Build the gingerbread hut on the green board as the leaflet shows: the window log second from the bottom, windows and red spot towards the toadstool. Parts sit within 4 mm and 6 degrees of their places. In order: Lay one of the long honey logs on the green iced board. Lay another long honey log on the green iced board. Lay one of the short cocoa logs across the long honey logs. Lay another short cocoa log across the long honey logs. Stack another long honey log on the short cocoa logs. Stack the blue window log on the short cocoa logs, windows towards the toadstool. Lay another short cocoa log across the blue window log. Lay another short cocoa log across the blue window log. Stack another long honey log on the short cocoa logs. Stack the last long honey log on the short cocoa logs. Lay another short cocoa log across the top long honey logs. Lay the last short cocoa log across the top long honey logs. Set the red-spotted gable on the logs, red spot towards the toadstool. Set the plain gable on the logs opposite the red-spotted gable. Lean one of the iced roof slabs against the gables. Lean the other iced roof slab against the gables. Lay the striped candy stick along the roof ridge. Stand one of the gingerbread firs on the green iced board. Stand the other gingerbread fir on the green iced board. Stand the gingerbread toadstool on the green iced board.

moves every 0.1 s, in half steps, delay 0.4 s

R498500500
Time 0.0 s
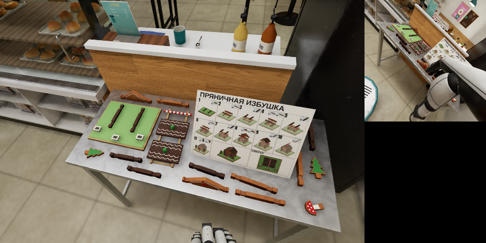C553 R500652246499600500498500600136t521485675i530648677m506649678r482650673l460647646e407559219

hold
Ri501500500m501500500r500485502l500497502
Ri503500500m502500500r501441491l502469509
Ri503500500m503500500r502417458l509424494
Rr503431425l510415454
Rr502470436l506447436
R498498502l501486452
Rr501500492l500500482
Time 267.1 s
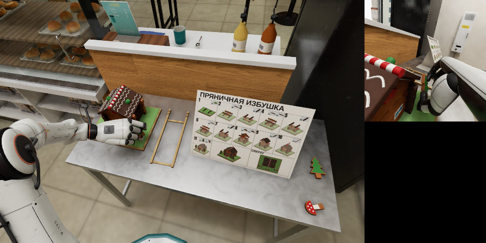C553 R433692382540583540592463485021t523537654i524595656m509564591r485560581l469559573e407580290

R498512484526500494500t499503499i500496499
R498512488520500496500t500504499
R500506492512500498500t500503499
Rm500500501
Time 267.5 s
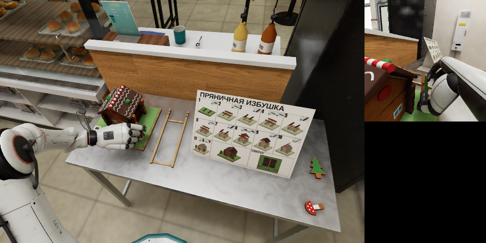C553 R433693381543574551590462480021t523537654i524595656m509564591r485560581l469559573e404582290

hold
hold
hold
Rt500502500i501497499
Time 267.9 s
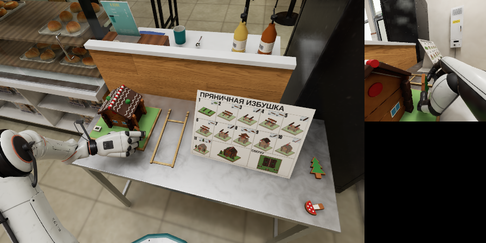C553 R432695379545564562589462474021t523537654i524595656m509564590r485560581l469559573e401585292

Rt500501500i500499500
Rt500499500i500501500
Rt500499500
Rt500498500i500502500
Rt500497500i500503500
Rt499496500i499504500
Rt500497500i499504500m500499505r500499502l500499502
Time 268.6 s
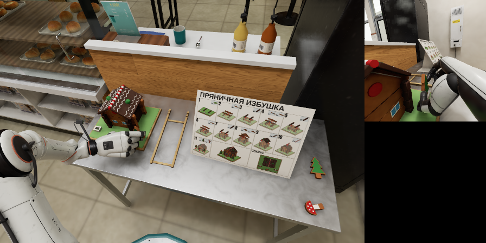C553 R432695379545564562589462474022t523536654i524596657m509564591r485560581l469559573e401585292

Rm500498509r500499505l501496504
Rt501500500m500498510r500499505l501498507
Rm500500508
Rm500500505r501497505l501500503
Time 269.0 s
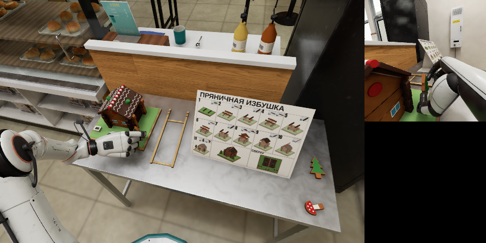C553 R432695379545564562589462474027t522533654i523599657m509564591r485560581l469559573e401585292

Rr500497505l501500502
Rl500500502
Rm500500501r500500503l500500503
R500498496r500501502
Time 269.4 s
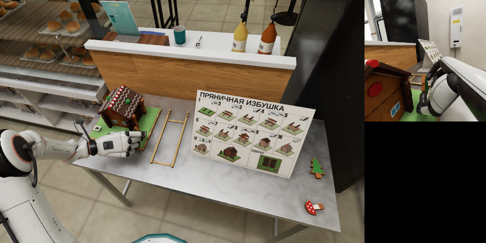C553 R432695379545564562589462474028t523532654i523601657m509562603r486559587l469556580e401585292

R492494482r500501502l501500502
R484486466
R495464458
R517442458498500500500
R548426467496498502500
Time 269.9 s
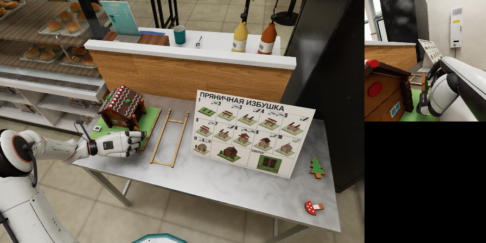C553 R432695379545564562589462474028t523532654i523601657m509561605r486556593l469556584e401585292

R570422481496498502500
R580420489494496502500
R580418491494496504500
R580420489492496504500
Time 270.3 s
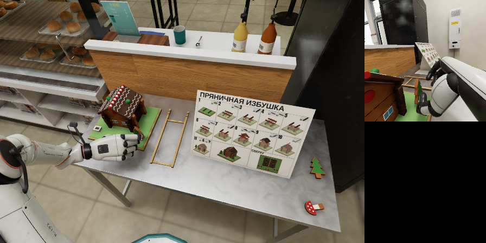C553 R431688371545564562589462475028t523532654i523601657m509562605r486557594l470556585e403578285

R580420491490494504500
R582422491490492504500
R586424489492492504500
R588430487492494504500
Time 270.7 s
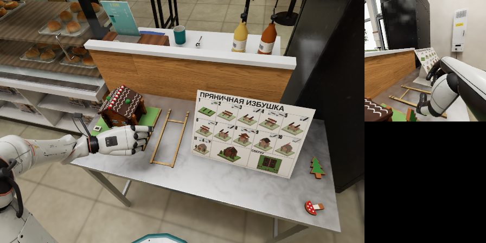C553 R447671369540568561591464480028t523532654i523601657m509562605r486557594l470556585e417565269

R592434487490494504500
R594440487490494504500
R598444485492492502500
R600452483492492502500
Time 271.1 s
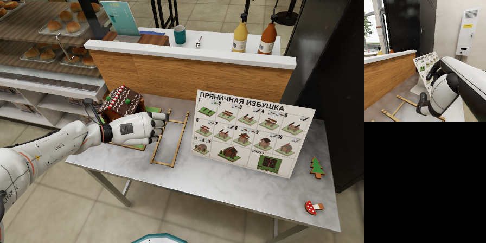C553 R464655367533575558594467489028t523532654i523601657m509562605r486557594l470556585e428559249

R602460481490494504500
R606468479490494504500
R606476477490494504500
R608484477490494504500
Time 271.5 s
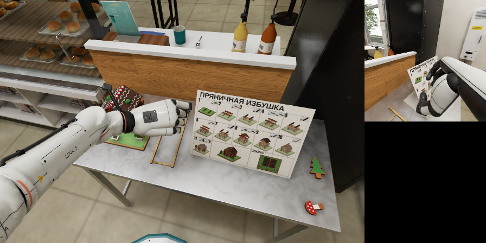C553 R484643364527580554595470497028t523532654i523601657m509562605r486557594l470556585e431558234

R608494477490494502500
R608504475492494502500
R606510475492494504500
R608518475490494504500
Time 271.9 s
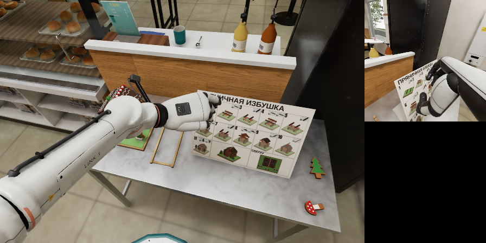C553 R506636359520585548597475506028t523532654i523601657m509562605r486557594l470556585e429558230

R608522475490492502500
R604528475490492502500
R604532473490494504500
R602538473490494504500
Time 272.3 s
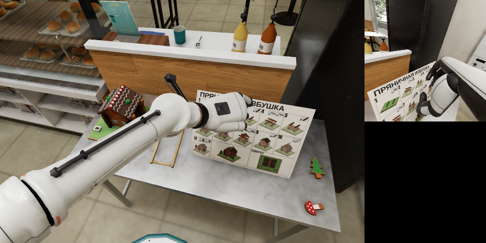C553 R528637354513589543597479514028t523532654i523601657m509562605r486557594l470556585e431558237

R600542473490492504500
R600546475492492502500
R596548475492494502500
R594552475490494504500
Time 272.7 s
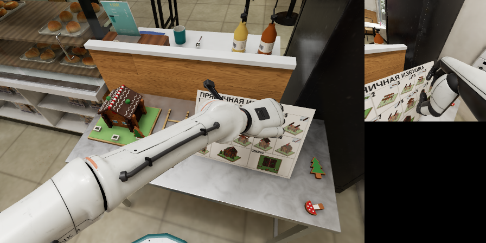C553 R551644348507593536596485522028t523532654i523601657m509562605r486557594l470556585e443559247

R592556475492494504500
R590558475492494502500
R588560475494494500500
R584562477496496500500
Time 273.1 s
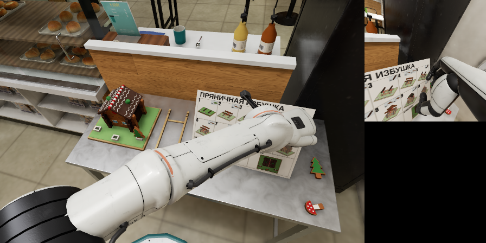C553 R572653342501596529595490529028t523532654i523601657m509562605r486557594l470556585e459564255

R584568475498498500500
R582572477
R576574477
R570578479500502498500
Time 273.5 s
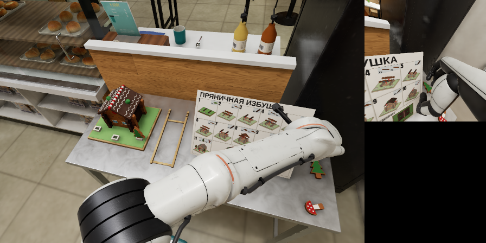C553 R591665337496597523594496535028t523532654i523601657m509562605r486557594l470556585e477574260

R564582481
R548580487
R532572490
R518558494
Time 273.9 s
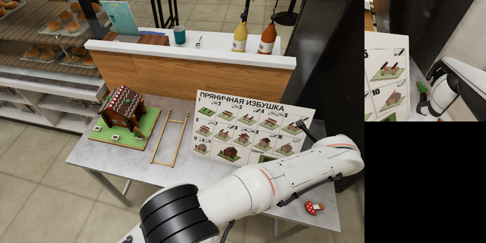C553 R609681332494598521593498536028t523532654i523601657m509562605r486557594l470556585e492588263

R508546498
R504534500
R500526500
R498512500
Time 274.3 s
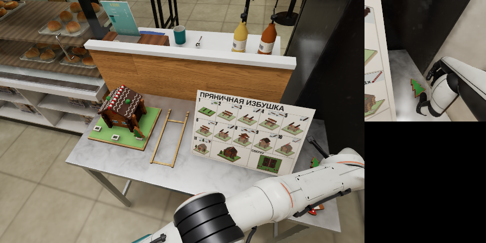C553 R620697328494598521593498536028t523532654i523601657m509562605r486557594l470556585e503602264

hold
hold
hold
hold
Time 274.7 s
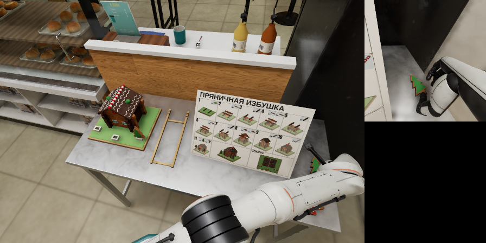C553 R621705328495598521593497536028t523532654i523601657m509562605r486557594l470556585e505606264

hold
R496498500
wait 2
R498498500
hold
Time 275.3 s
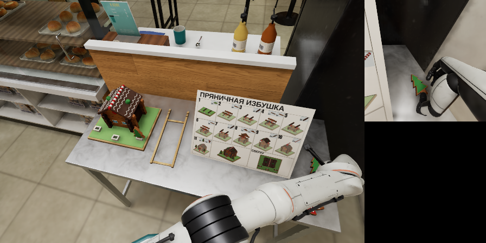C553 R621706328495598521594497535028t523532654i523601657m509562605r486557594l470556585e505606264

hold
R496504498
R496510498502500500500
R498518498
R498520498
R498518500
R498510500t501505500i500498499
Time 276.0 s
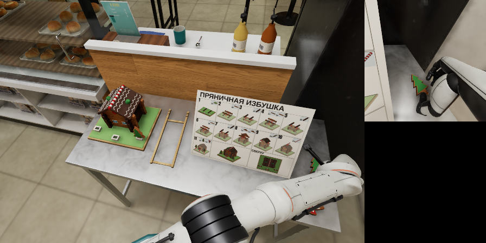C553 R621706328495598521593497535028t523532654i523601657m509562605r486557594l470556585e505606264

R498506500t501507500i501492500
R498502500i501490500
Ri501495500
Rt500499500i500499499
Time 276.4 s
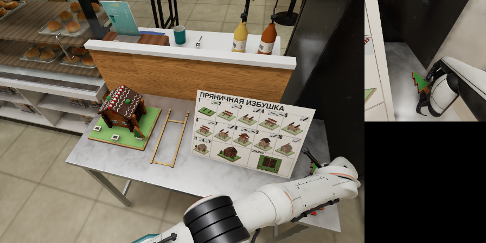C553 R621710328495597522593497535028t523532654i523601657m509562605r486557594l470556585e506608264

Rt500502499i500497498m500500498r500501498l500500498
Rt500505498i501494497m500499495r500500496l501500496
Rt500506498i501493497r500500496
R498496500t500508499i501492498m500500495r500500496l501501496
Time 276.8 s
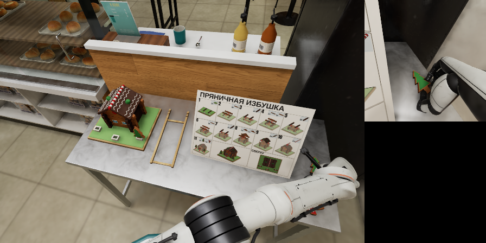C553 R621711328495597522594497535019t524538654i524594657m509561605r486557594l470556585e506609265

R498490500t501508498m500500495r500500496l501501496
R498480498r500501496
R494468496500498500500m500500496r500501496l500501497
R482454488500494500500m500500496r500501496l500501497
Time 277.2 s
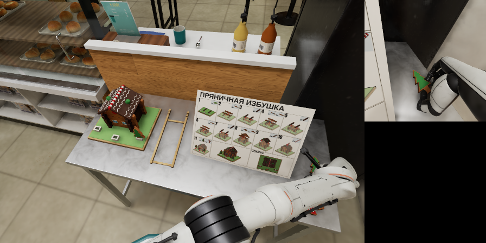C553 R621711328495597522594497535017t524538654i524593655m509561601r486557590l470556581e506609265

R464446477500490500500
R443446463500484500500m500501496r499501497l500501497
R429450453500480502500
R423456451500478502500m500502498r499502498l500501498
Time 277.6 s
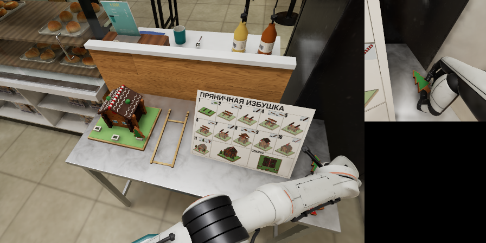C553 R620707328495597522593497536017t524539654i524593656m509561595r486558585l470557576e505607264

R419460447500476504500m500502498r500502498l500501499
R419468447500474504500
R417474445500474504500
R415492447500476506500
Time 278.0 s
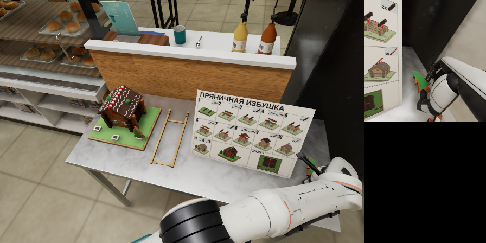C553 R607696320493598521588496547017t524539654i524593656m509562590r486558581l469559573e497592258

R419512449500476506500
R439538463500474504500
R462554477500476504500
R478558486500480504500
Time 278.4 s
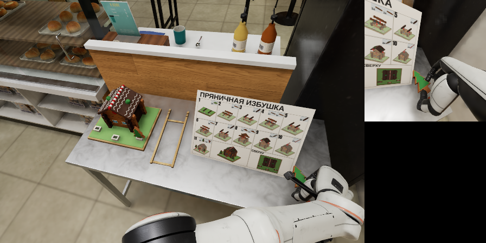C553 R590690308490598519579496562018t524539654i524593656m509564589r486560580l469560572e487579251

R488546494500484504500
R494532498500490502500
R498524498
R498512500
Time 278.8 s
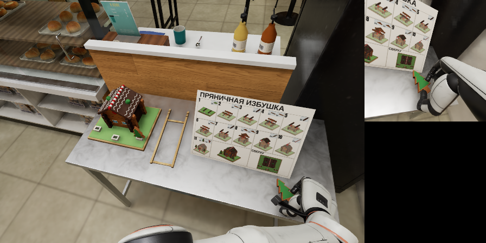C553 R578699301485597517567497574018t524539654i524593656m509564589r486560580l469560572e485577246

hold
hold
hold
R498506500496500498500
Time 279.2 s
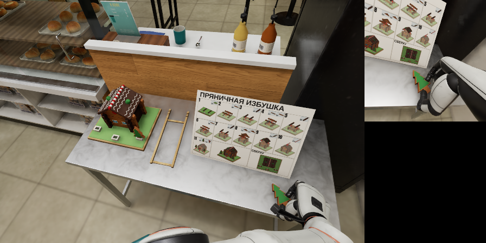C553 R577706300483597516562497578018t524539654i524593656m509564589r486560580l469560572e490582246

R498514500492500496500
R498520500
R498520500
R498518500
R498510500
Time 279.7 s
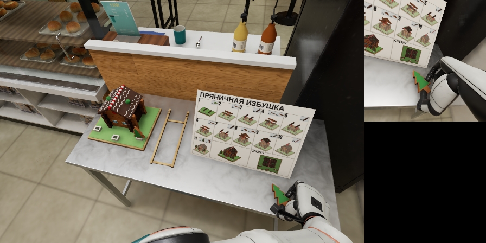C553 R577706300484597515562498578018t524539654i524593656m509564589r486560580l469560572e491582247

R498504500
hold
hold
Rt501505498i501495498r500501499
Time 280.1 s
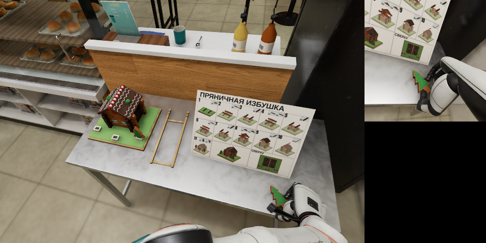C553 R577711300485598513562499578018t524539654i524593656m509564589r486560580l469560572e492583248

Rt500502499i500498499r500501500
Rt500499500i500501500r500499500
Rt500499500r500499500
Rt500498500i500502500
Rt500497500i500502500
Rt499494501i499506500m500499503r500500502l500499502
Rt499494501i499505500m500499508r500499502l500500504
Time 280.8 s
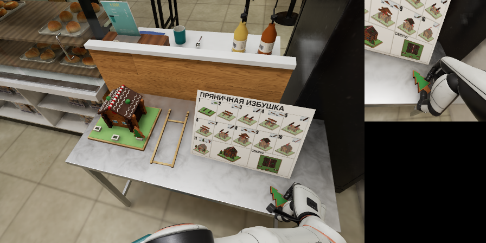C553 R577711300485598513562499578019t524538654i524594656m509564589r486560580l469560572e492583248

Rm500497510r500498508l500499505
Rm500499510l501497508
Rt500498501m500500508
Rr500500503l501499503
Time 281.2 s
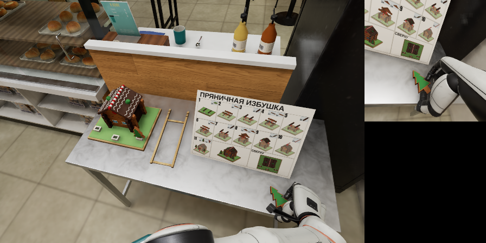C553 R577711300485598513562499578024t524535654i524597656m509564589r486560580l469559573e492583248

Rm500500503r500500503l501500502
Rl501500502
Rm500500501r499500503
R498496500r499500503l500499502
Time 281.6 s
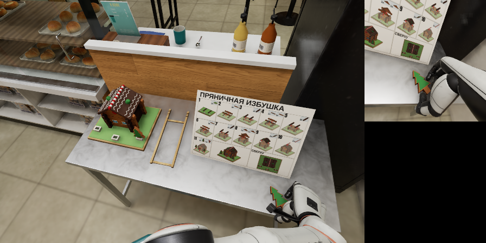C553 R577711300485598513562499578028t523532654i523600656m509561602r486558588l469556581e492583248

R498482500
R498464500t499498502i500501500
R498442502496502496500t500501500
R498430506492504494500t500502499
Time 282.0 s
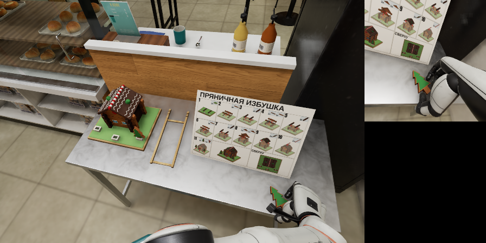C553 R577711300485598513562499578028t523532654i523600656m509562605r486557592l470556584e492583248

R496420516486508490500
R496418520478512484500
R498418526474512482500
R498424530476512482500
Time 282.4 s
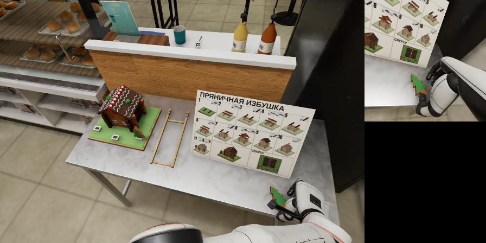C553 R578702300487598511563499577030t523530656i523601656m509562605r486557593l469555585e488580247

R500428532478512484500
R502434532478512484500
R504442530478512484500
R502466520476512484500
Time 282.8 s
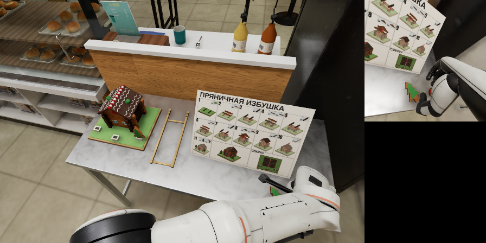C553 R578686304498600497570504571028t523532655i523601656m509562605r486557593l469555585e475571250

R504488512476512482500
R500516502478512482500
R492542490478512484500
R488560484478510484500
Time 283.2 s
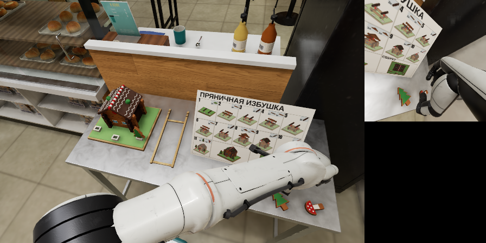C553 R579673309508598482577505564028t523532655i523601656m509562605r486557593l469555585e467567253

R486566484478510482500
R484564482478512482500
R484568484476512482500
R486574484474512480500
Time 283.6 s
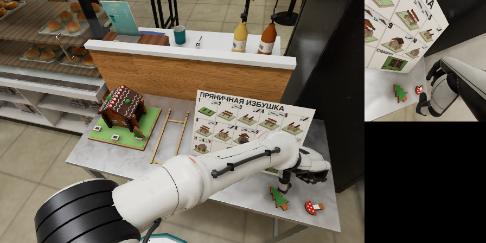C553 R580678308516592465583506555028t523532655i523601656m509562605r486557593l469555585e466568257

R488570488474514480500
R490558494476514480500
R492544498480510484500
R494534498488504492500
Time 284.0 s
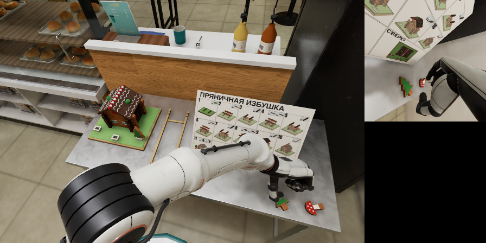C553 R577692303523583450588503547028t523532655i523601656m509562605r486557593l469555585e468571264

R498520498494502496500
R498508498
hold
hold
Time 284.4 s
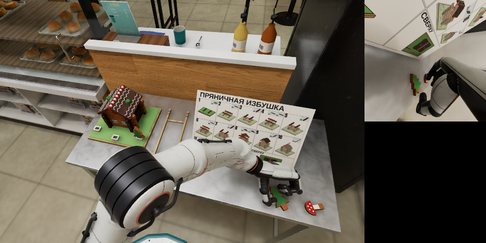C553 R576703302528572436592499539028t523532655i523601656m509562605r486557593l469555585e474580276

hold
R498504496
R498510496500500502500
R498518496
R498520498
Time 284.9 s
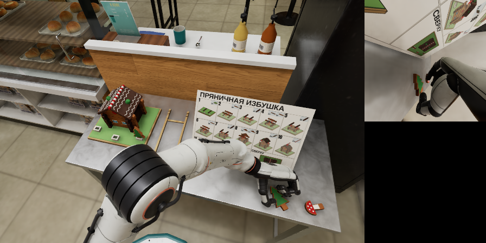C553 R576705301528570435592499538028t523532655i523601656m509562605r486557593l469555585e475582278

R498516500
R498510500t501505500i500497500
R498504498t501508500i501492500
R500502496i501494500
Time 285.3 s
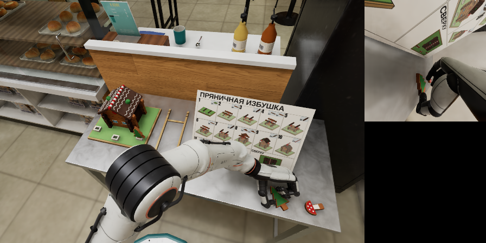C553 R576708301527570434592500538028t523532655i523601656m509562605r486557593l469555585e476583278

Ri500495500
Rt501502499i500498499m500500499l501500499
Rt501505498i501495497m500500496r500500496l501501496
Rt501508497i501492496m500500495
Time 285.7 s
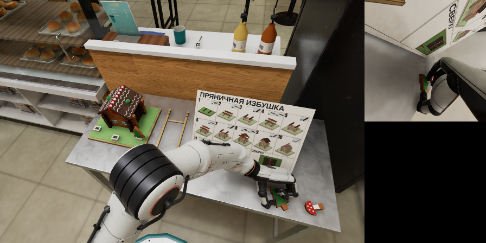C553 R576710301527570434592500538022t523536655i524597657m509562605r486557593l469555585e477585279

Ri501492497m500500495r500500496l501501496
R498498498t502508498m500500495r500500496l501501496
R498492498m500500496r500501496
R496478498t502507498i501493498m500500496r500501496l500501497
R490462502t500504499i500496499m500500496r500501496l500501497
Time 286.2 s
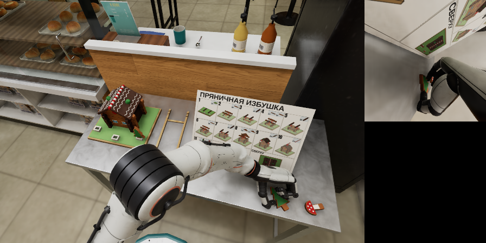C553 R576710301527571435592500538021t523536654i524597656m509562602r486557590l470556582e478585279

R466450514t500503499m500500496r500501496l500501497
R440446525m500501497l500501497
R418452533504502500500t500504499m500502498r500502498
R409462539508504500500t500505499i501496499m500501498r500502498
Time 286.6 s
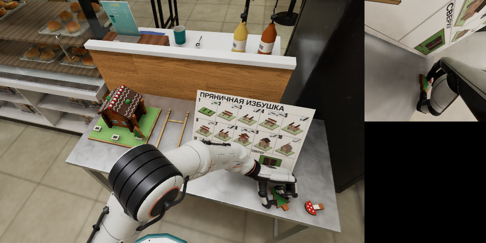C553 R576708301527570435592500538021t524536654i524596656m509562596r486558586l470557578e477584278

R403466541512508502500t500506498i501495498m500501498l500501499
R403470539514510502500t500507498i501494498r499501498
R401470539518510502500i501493498
R399472539518510504500t501508497i501492497m500500499l501500499
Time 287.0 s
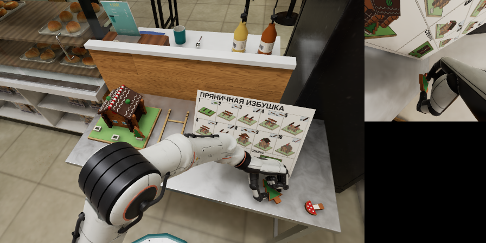C553 R565698306528571436592498539022t524536655i524596656m509563592r486559582l469559574e467576276

R403472539518510504500
R401474539520512504500
R399474539520512504500
R399476539520512506500
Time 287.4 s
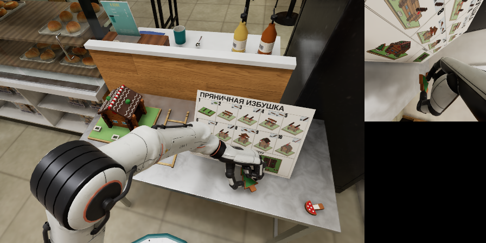C553 R544691315526578443594494533022t523537655i524596656m509564590r485561580l469560573e455570273

R403476537520510506500
R403476537520510504500
R401476537520510504500
R399478537520512504500
